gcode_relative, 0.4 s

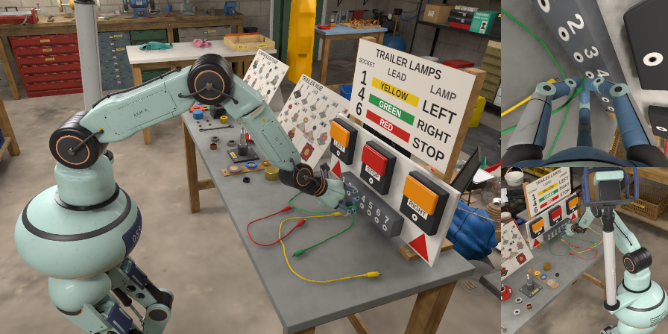R 733 90 880, 77 27 -58, 56 -72 41, 8, tips 0 -14 147, 7 4 144, -12 7 147. Base. Camera 430 -835 1545, -2 87 -50, 100 2 1

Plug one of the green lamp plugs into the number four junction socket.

G91 G1 X5.8 Y2.3 Z0.0 A0.0 B0.0 C0.0 S0.0
